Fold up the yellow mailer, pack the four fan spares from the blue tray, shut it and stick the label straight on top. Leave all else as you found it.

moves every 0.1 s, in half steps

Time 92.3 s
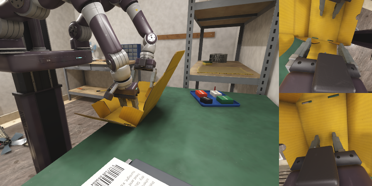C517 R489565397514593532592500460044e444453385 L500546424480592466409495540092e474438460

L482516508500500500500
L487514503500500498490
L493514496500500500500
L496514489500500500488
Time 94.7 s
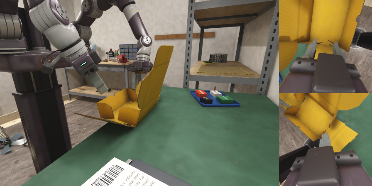C517 R470533363540586532540515410000e419425366 L499548418489592462409506541055e472438458

R481494460513536499500
R481494460513536499500
R481494460513534499500
R481496460513534499500
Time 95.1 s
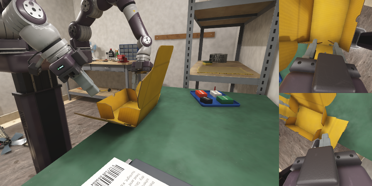C517 R466532353549583528516524404000e414424360 L499548418489592462409506541055e472438458

R483498461513534499500
R483502461513534499500
R486510462515532497500
R489520460515532497500
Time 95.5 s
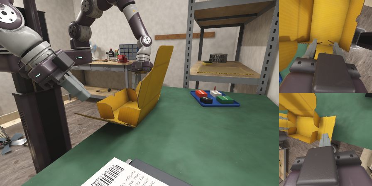C517 R462533345556579524493534406000e410426355 L499548418489592462409506541056e472438458

R491526461515534495500
R493530461517532496500
R497530462517530496500
R498532467515530497500
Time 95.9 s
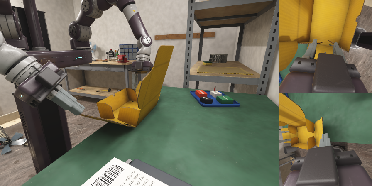C517 R461540336564574520473546416000e408433347 L499548418489592462409506541056e472438458

R509536480511524496500
R526544494509516498500
R543552510504508499500
R550552522
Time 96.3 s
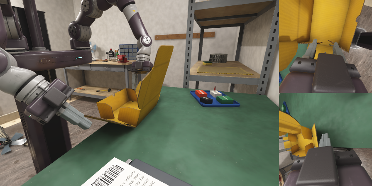C517 R467550335567572518465552422000e412443344 L499548418489592462409506541056e472438458

R536534521
hold
hold
hold
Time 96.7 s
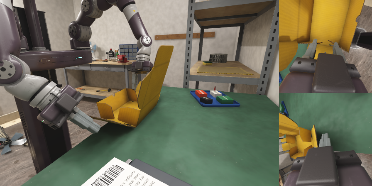C517 R470553337567572518465551421000e416447345 L499548418489592462409506541056e472438458

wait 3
R501498502
hold
hold
R509488521501500502500
R519476540501500504500
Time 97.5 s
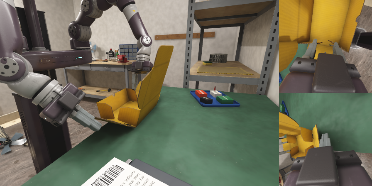C517 R471552338566573518465551422000e417446346 L499548418489592462409506541056e472438458

R527460552500498508500
R526450555498496510500 L499512504502500500488
R524442555498496510500 L499516504500500498500
R523444551498496510500 L499514504499500496490
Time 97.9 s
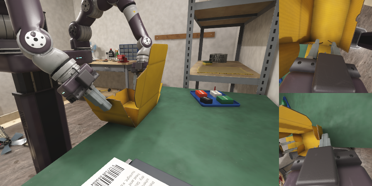C517 R477541350561577518463548420000e420435357 L499550418490592461409507541032e472439458

R513464532499496506500 L497516505499500494500
L497512503499500494490
L495514503499500494500
R500498500 L500508502497500493500
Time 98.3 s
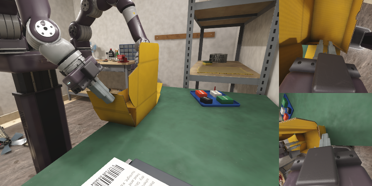C517 R478538353559579519463547420000e420430361 L499551418494591460409512540019e471439458

hold
L499508504
hold
hold
R508492520498500501500
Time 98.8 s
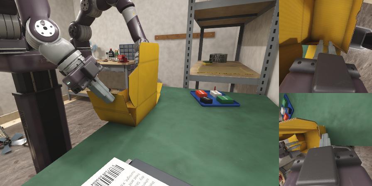C517 R478538353559579519463547420000e420430361 L499551418495591459409513540019e471439458

R514484538497500505500
R518482547495500505500
R518486547493500504522
R518496545489502502500
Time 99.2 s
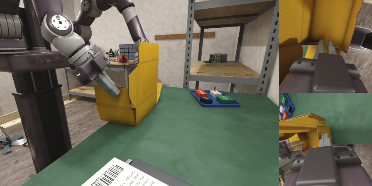C517 R481535362556581515462542418008e422427369 L499551419495591459409513540019e471439458

R519504541484502496536
R516518539481504495500
R513528534479504495513
R510536527477504494500
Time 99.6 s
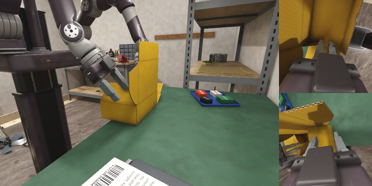C517 R485538368558581505460534415055e426428378 L499551419495591459409513540019e471439458

R508540520473504494506e531534536
R501542513468504497500e536538537
R499544506465502502500
R498546501465500508500
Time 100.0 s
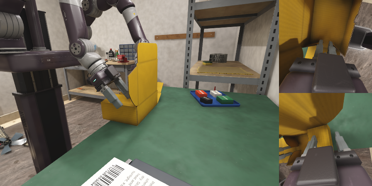C517 R487547372561578484458514410063e433436386 L499552419495591459409513540020e471440458

R496548499468500515500
R496558491471500520500
R491548486475500521485
R488530483485500513500
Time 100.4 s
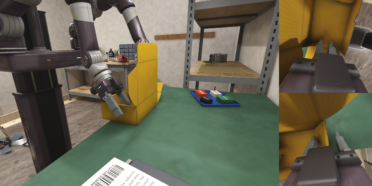C517 R486556371553579469458492409063e439445392 L499552419495591459409513540020e471440458

R488512483493500504472
R487502478
R489500477498502500490
R492500482498502500490
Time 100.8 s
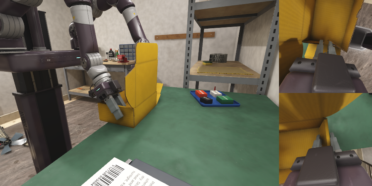C517 R484558368550580466459487410030e439445390 L499551419495591459409513540018e471439458

R495502488498502501490
R497504495504502499490
R500504498510500494490
R502504500512500493490
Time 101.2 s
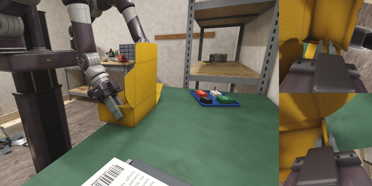C517 R484558367551580469458492410021e438445388 L499551419495591459409513540019e471439458

R501504502512500493490
R501504502507500497492
R500504502502500500492
hold
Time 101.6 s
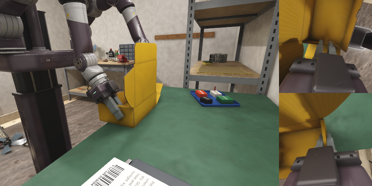C517 R484558368555580475458500409013e437445386 L499551418495591459409513540020e471440458

hold
R501510502500500500497
R501518502500500500497
R501524502500500500506
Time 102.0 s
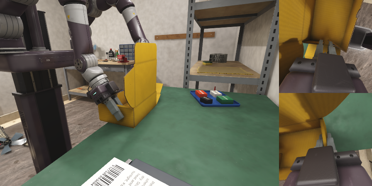C517 R484559368555579474457500410014e438446386 L499551419495591459409513540019e471440458

R500526502500498502506
R500528502
R499526504
R500520502
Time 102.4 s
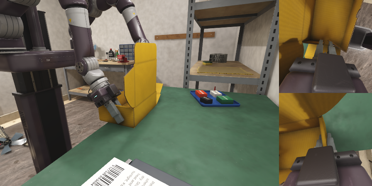C517 R484562368554580474457499410014e439448386 L499551419495591459409513540020e471440458

hold
hold
R501514502501498496490 L495474497
R501512502 L495448497501498502500
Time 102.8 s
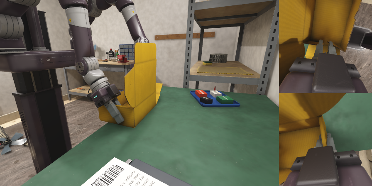C517 R484562368553581475458500409014e439448385 L499548418495591459409513540020e471438458

R500510500 L503448505499486506500
R500508500 L510470517495472511494
L515480524492466515500
L514482526492466517500
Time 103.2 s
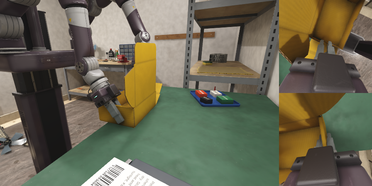C517 R484562368553581476458500409013e439448385 L501541422496589455402506521014e469432462

L512482526494466517500
L515482524494466517486
L515482524494466517500
L515484524494466517500
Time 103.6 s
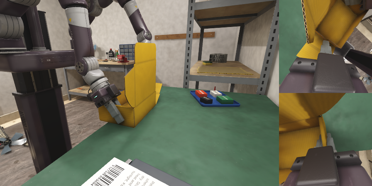C517 R484562368553581476459500409013e438448385 L504538427497586450400494496000e470431468

L513484524492466517500
L513484524492466519500
L513482524492468519500
L515482524493468519500
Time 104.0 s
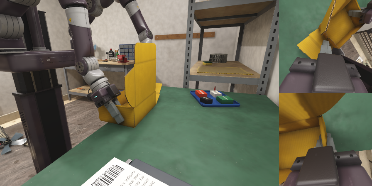C517 R484562368553581476459500409013e438448385 L507534432499583444406479472000e471429473

L516482520493468519500
L517484516492468519500
L523482506491470520500
L530480497491472522500
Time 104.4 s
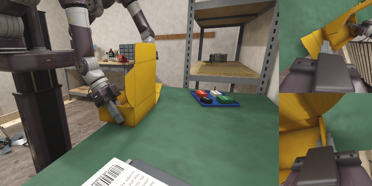C517 R484562368553581476459500409013e439448385 L512530435500579439419464453000e472429477

L533482489490472524500
L532482487490472524500
L532480485490472524500
L533482483490474524500
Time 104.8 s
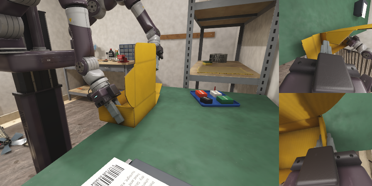C517 R484562368553581476459500409013e438448385 L519527432499575433439447442000e475431478

L527484480491476522500
L516490475493478521500
L492500463495486513500
R500508500499502496500 L468508453496492501500
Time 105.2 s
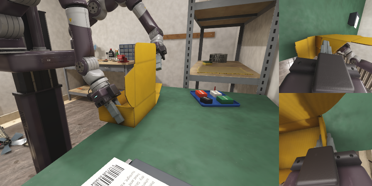C517 R484562368553581476459500409013e438448385 L521526426499571430454437438000e477434476

L445506454494490490500
L432500457493486484500
L436500448495490486500
L455500438497496493500
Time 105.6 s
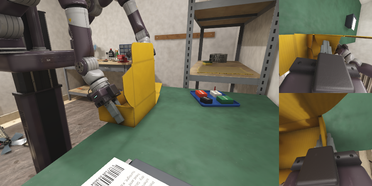C517 R484562368554581476458500409013e439448385 L508526415510568427453439436000e470429470

L476500462499498498500
L489500502
L500500553499502504500
L507500592501504504500
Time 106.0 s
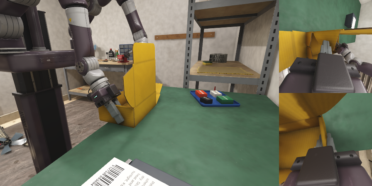C517 R484562368553581475458500409013e439448386 L506527417511568427453439436000e469428470

L513510604502498500500
L515522600503488495500
L517528594504484491500
L520532591506484491500
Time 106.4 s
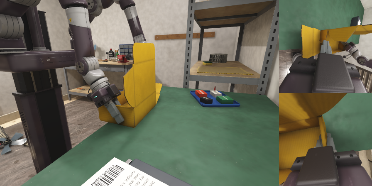C517 R484562368553581475458500409013e439448385 L510531441519569430456442432000e471429482

L525540586506484491500
L531546577506484491500
L536554566506486491500
L537562552506488493500
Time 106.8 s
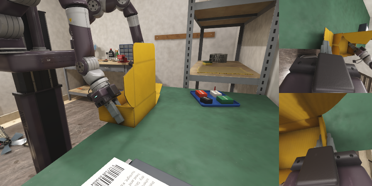C517 R484562368553581475458500409013e439448385 L517542456529570434460447426000e475436492

L536562523505492495500
L530558495503494497500
L522554468
L517548455502498499500
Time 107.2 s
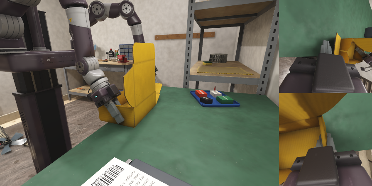C517 R484562368553581475458500409013e439448385 L523554453532570436461448424000e481448491

L510528465
hold
L500500498
hold
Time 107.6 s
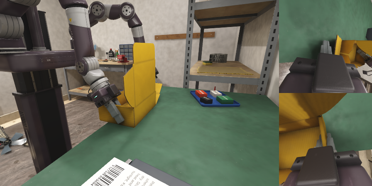C517 R484562368553581475458500409013e439448385 L524557450533570437462449423000e482451487

L499496498
Re506512501 L484486490501498502500e486486490
L470472481503498505500
L468456470504502507500
